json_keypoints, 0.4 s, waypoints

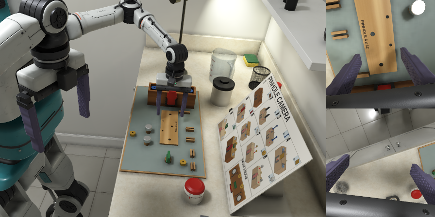R 312 -195 332, 0 0 -100, 29 96 0, 128. L 476 296 51, 0 1 -100, -98 -20 0, 82. Base. Camera 612 -649 789, -14 79 -60, 97 23 8
{"right": {"points": [312.6, -195.2, 451.8, 290.8, -265.8, 331.7, 333.9, -124.2, 331.9]}, "left": {"points": [476.5, 295.3, 170.8, 426.3, 285.8, 50.8, 526.6, 306.1, 50.8]}, "base": [0.0, 0.0, 0.000]}

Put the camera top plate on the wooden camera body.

{"right": {"points": [312.6, -195.2, 451.8, 290.7, -265.7, 331.7, 333.8, -124.1, 331.9]}, "left": {"points": [476.9, 296.1, 142.3, 427.0, 286.3, 22.2, 527.3, 306.5, 22.5]}, "base": [-0.1, 0.0, 0.000]}
